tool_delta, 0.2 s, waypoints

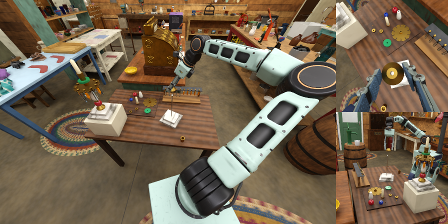R 25 404 580, -40 89 21, 48 1 88, 53. Base. Camera 1522, 0 74 67, 100 0 0

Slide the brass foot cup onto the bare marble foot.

R500510500499500500490
